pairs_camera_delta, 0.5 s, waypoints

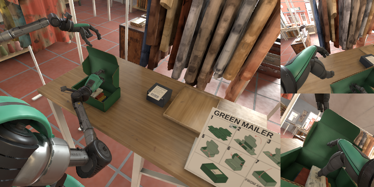R -248 -73 972, 15 -1 99, 38 -92 -6, 96, tips 15 -12 123, 24 104 125, 6 106 125, -10 40 66, -21 39 60. L -263 -304 948, 52 70 49, -49 72 -49, 60, tips 15 -9 124, 23 -84 125, 7 -84 125, -10 -40 66, -22 -39 59. Base. Camera 714, 7 -75 -66

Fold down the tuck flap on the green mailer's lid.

R: position x=+1 y=+13 z=+12 rotation rx=-0.1 ry=+0.6 rz=-0.4 grip=-1 thumb thumb_x=-4 thumb_y=-24 thumb_z=-13 index index_x=+0 index_y=+2 index_z=-1 middle middle_x=-1 middle_y=+1 middle_z=+0 ring ring_x=+0 ring_y=+0 ring_z=+0 little little_x=+0 little_y=+0 little_z=+0 | L: position x=+56 y=+26 z=-28 rotation rx=+15.3 ry=-16.7 rz=+10.2 grip=+1 thumb thumb_x=+0 thumb_y=+0 thumb_z=+0 index index_x=+0 index_y=+0 index_z=+0 middle middle_x=+0 middle_y=+0 middle_z=+0 ring ring_x=+0 ring_y=+0 ring_z=+0 little little_x=+0 little_y=+0 little_z=+0 | base forward=+0 left=+0 turn_left=+0.0
